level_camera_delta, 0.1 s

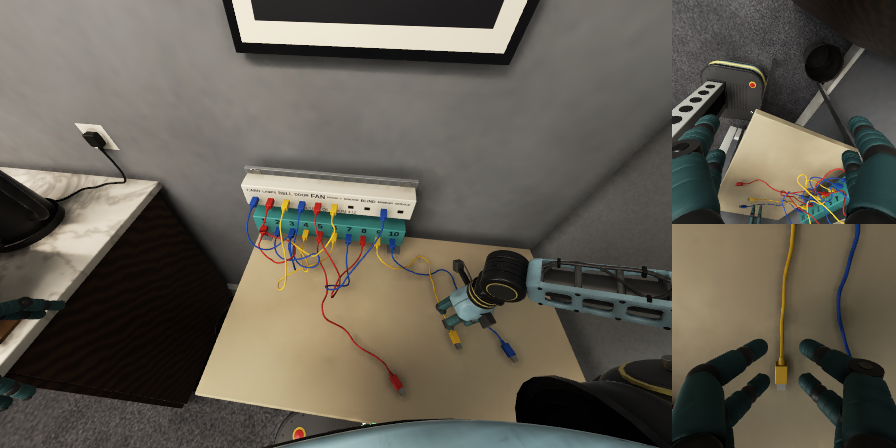R 290 613 214, 0 100 3, 98 0 20, 28, tips 19 -22 131, 19 22 131, -19 22 131, -19 -22 131. L -474 425 98, 25 96 9, -33 0 94, 112, tips 19 66 131, 19 -66 131, -19 -66 131, -19 66 131. Base. Camera 1446, 0 77 63, 100 0 0

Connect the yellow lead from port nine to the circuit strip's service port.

R501503496518504503500t500499500i500501500m500501500r500500500 L500500500i500500500m500500500r500500500 B500500500
